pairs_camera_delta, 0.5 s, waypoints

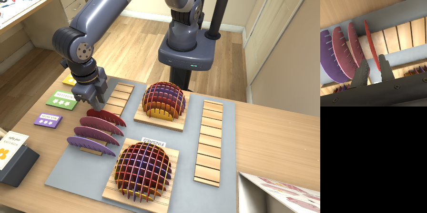R -207 -9 582, -1 61 80, 25 -77 59, 24. Base. Camera 1441, 2 -60 -80

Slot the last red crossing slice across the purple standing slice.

position x=-1 y=+14 z=+18 rotation rx=+0.0 ry=+0.0 rz=+0.0 | base forward=+0 left=+0 turn_left=+0.0
